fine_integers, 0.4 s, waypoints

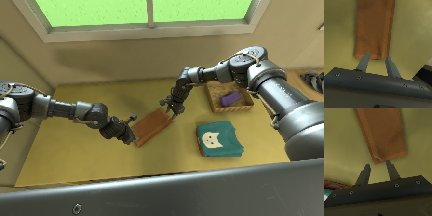R 526 -100 888, -5 21 -98, 89 45 5, 45. L 417 115 889, 20 -29 -94, -89 -46 -5, 45. Base. Head -6 57. Camera 119 -7 1604, 54 -5 -84, -10 -100 0
52614,-9961,88756,-15567,-25424,-2281,4467,41702,11487,88861,25178,-15540,4868,4468,0,0,0,-997,10011

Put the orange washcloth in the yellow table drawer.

52614,-9961,89156,-15601,-25406,-2279,4467,41921,11666,89261,25138,-15601,4877,4469,-1,0,2,-976,9996
